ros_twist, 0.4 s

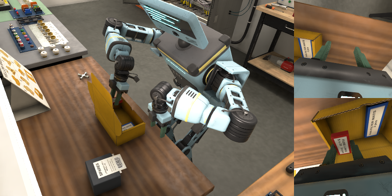R 530 -24 914, 30 1 -95, -3 100 0, 39. L 447 248 912, 0 1 -100, 0 100 1, 67. Base. Camera 904 826 1688, -43 -64 -63, -85 52 5

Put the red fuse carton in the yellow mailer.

right_twist: {linear: {x: 0.000, y: 0.002, z: -0.008}, angular: {x: 0.00, y: 0.00, z: 0.00}}
right_gripper: {position: 0.038}
left_twist: {linear: {x: 0.000, y: 0.000, z: 0.000}, angular: {x: 0.00, y: 0.00, z: 0.00}}
left_gripper: {position: 0.067}
cmd_vel: {linear: {x: 0.000, y: 0.000}, angular: {z: 0.000}}
